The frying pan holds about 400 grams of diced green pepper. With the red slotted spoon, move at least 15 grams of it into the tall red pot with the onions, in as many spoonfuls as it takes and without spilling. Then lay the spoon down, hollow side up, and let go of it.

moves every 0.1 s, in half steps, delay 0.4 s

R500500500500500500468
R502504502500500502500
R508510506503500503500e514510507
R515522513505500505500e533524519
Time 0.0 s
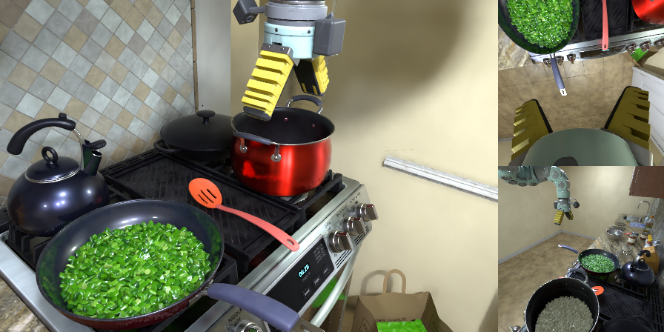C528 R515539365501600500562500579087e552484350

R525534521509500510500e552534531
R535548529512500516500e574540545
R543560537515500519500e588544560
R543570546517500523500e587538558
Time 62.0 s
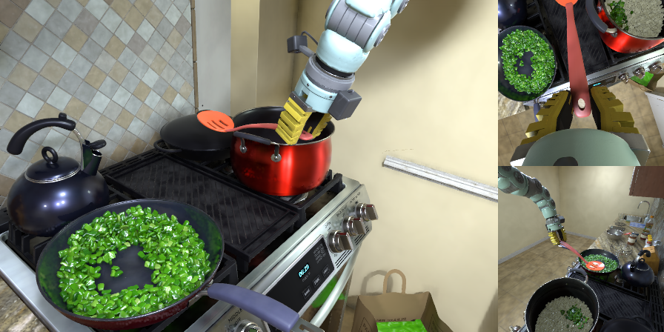C528 R523561388468590529573505568022e561493401

R500542508513488511500
R502534508510492508500
R499520506505494505500
R500508502502498502500
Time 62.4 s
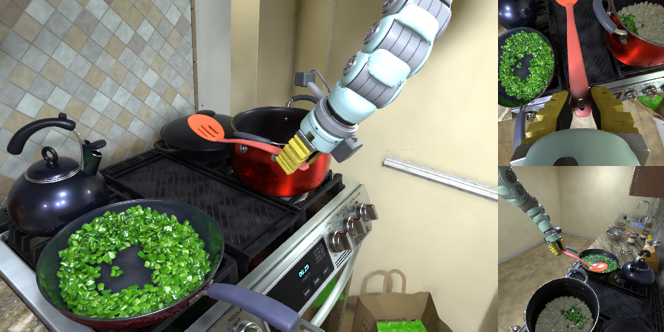C528 R522573391453581535565505576022e563500394

hold
hold
hold
hold
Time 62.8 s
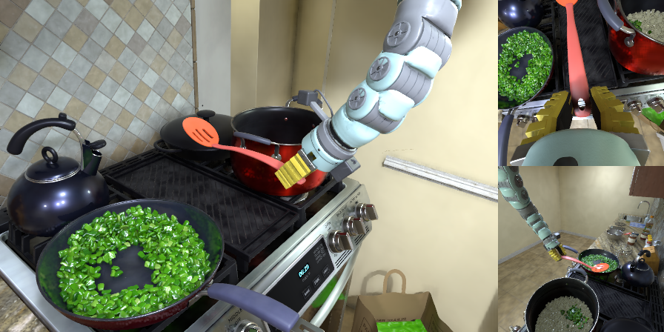C528 R522579393448577536562504579022e562502389

hold
R500506500e498508502
R500518500e498520502
R500532500e500532502
R500542500e500542498
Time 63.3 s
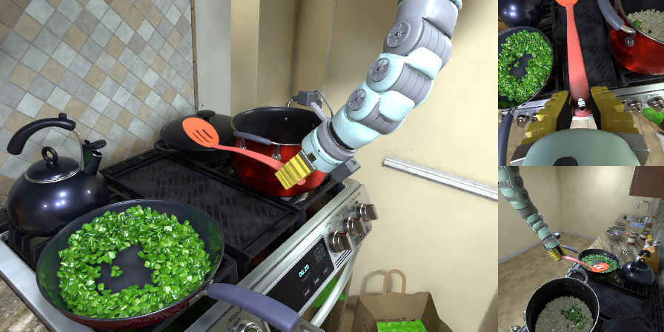C528 R522579393449578537562504579022e562502389

R500552500e496546491
R500554500e493546487
R500546498e497542495
R500540500e502542502
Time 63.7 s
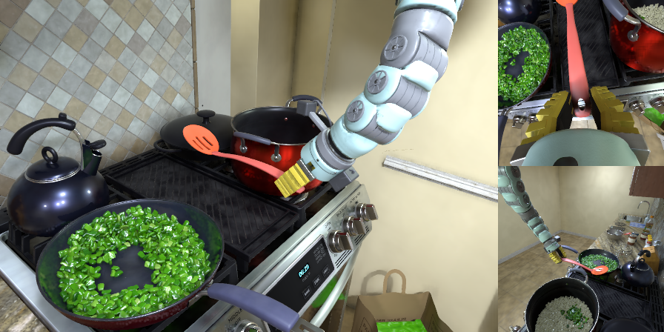C528 R522585393449578537562504579022e562509389

R500540502e503542503
R500540502e502542502
R500540500e500540500
R500540500e500540500
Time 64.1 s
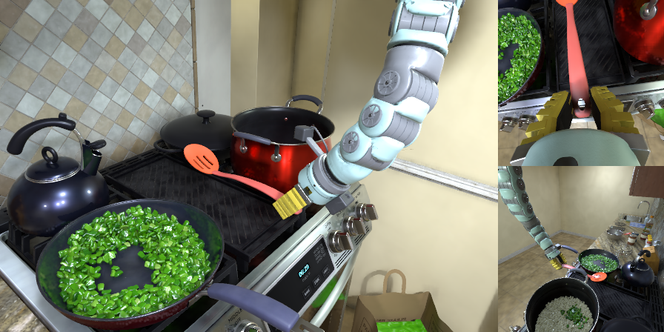C528 R522596392449578537562504579022e561519387

R500540500e500540500
R500540500e500540500
R500540500e500540500
R500540500e500540500
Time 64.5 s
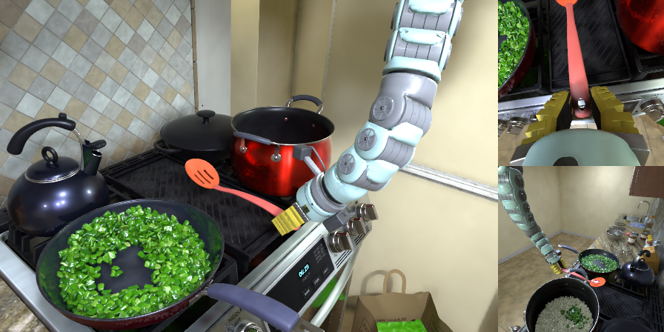C528 R522605393449578537562504579022e561528387

R500536500e503540505
R500526500e509536514
R500514502e507522513
R500504500
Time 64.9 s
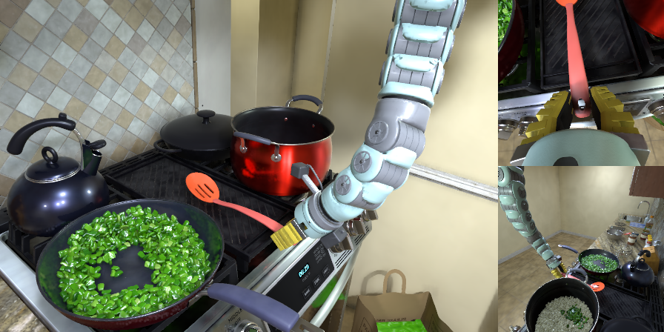C528 R522614393449578537562504579022e561536387

hold
hold
hold
R500502498500500500540
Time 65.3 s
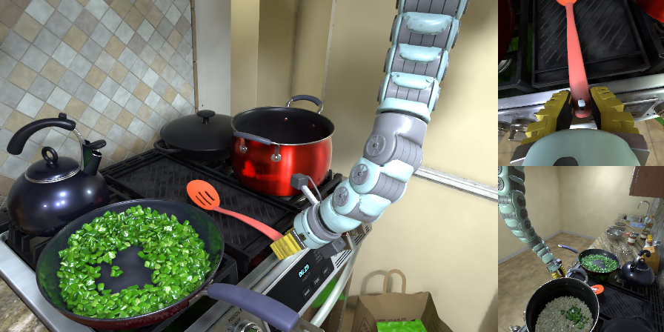C528 R523617393448577537562504579022e562541390

hold
hold
hold
hold
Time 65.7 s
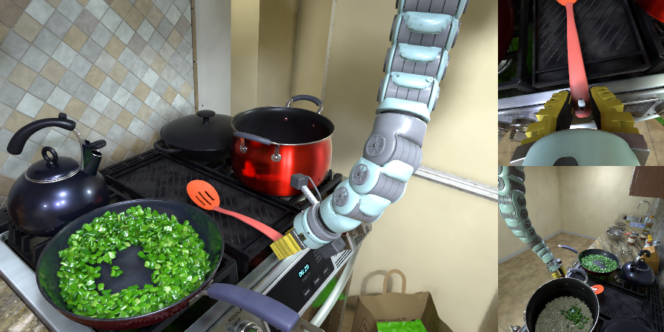C528 R522617393448577537562504578022e562541389

R500500502
hold
hold
hold
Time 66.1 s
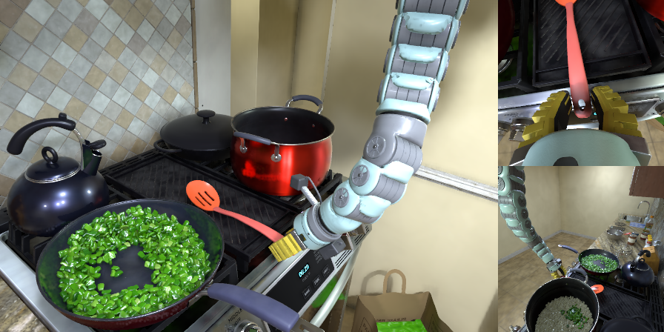C528 R522617392448577537562504578038e562541389

R500496498
R503488497
R509474494
R512456489
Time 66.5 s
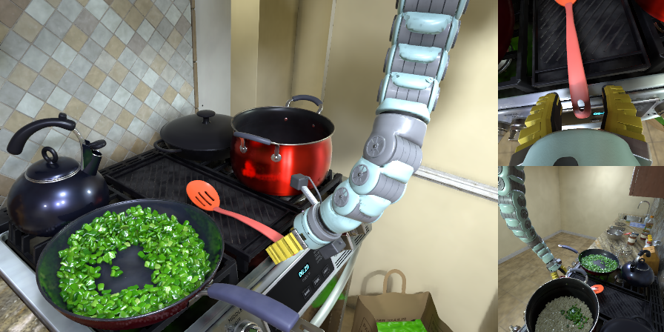C528 R522617393448577537562504578057e562541389

R519442485
R525430482e545472518
R523430484
R519438485
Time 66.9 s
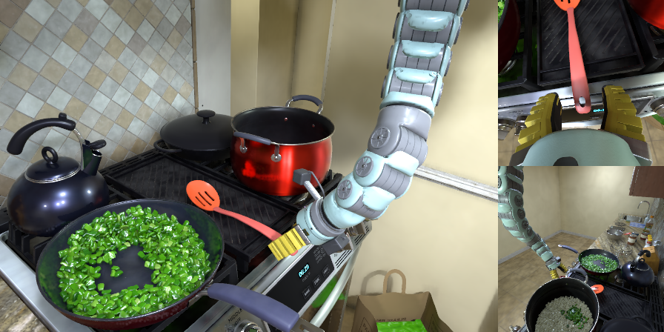C528 R524611391449578537562504578057e566539393

R514456489
R508472492
R505486497
R502494498
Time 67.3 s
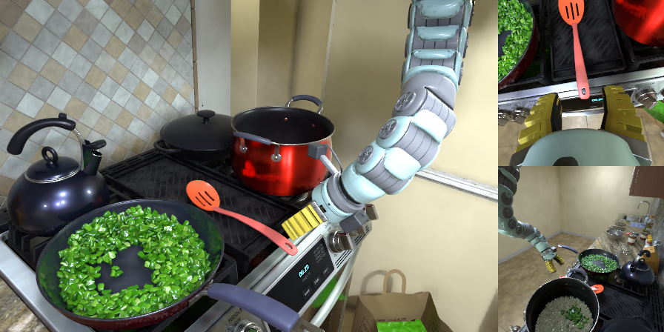C528 R529596388449578537562504578057e574533397

R500500500500500500500
hold
R500500500
hold
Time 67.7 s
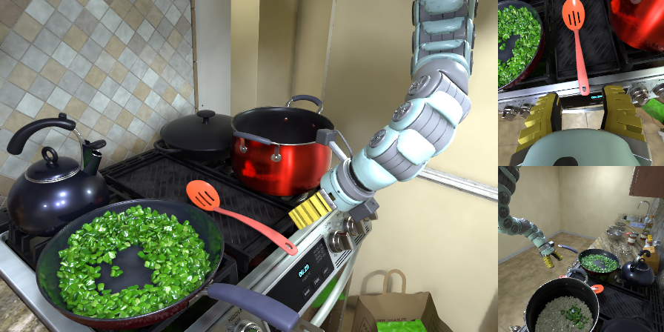C528 R530592386448577537562504579057e576532397

hold
hold
hold
hold
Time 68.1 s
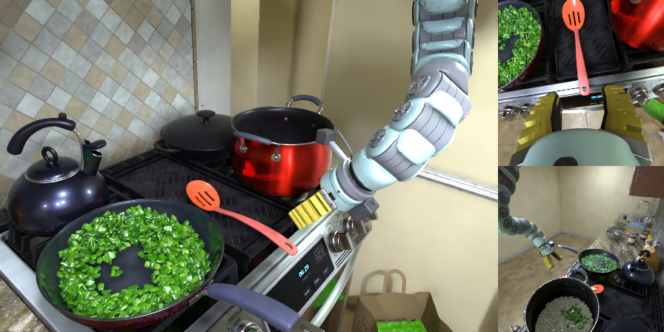C528 R530592386449577537562504579057e576532397

hold
hold
hold
hold
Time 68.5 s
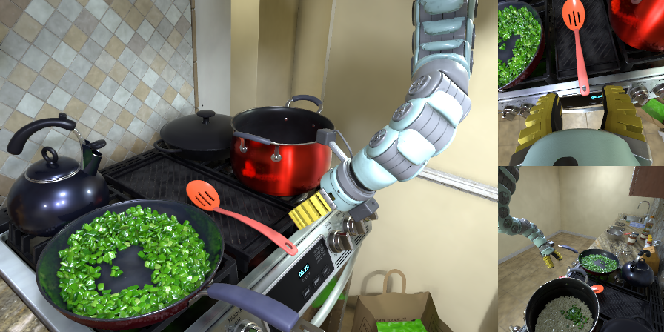C528 R530592386449577537562504579057e576532397

hold
hold
hold
hold
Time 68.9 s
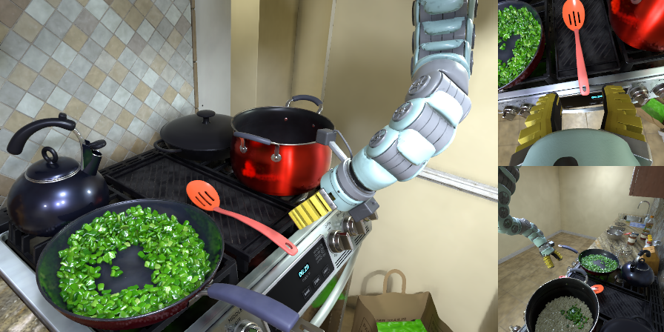C528 R530592386449577537562504579057e576532397

done
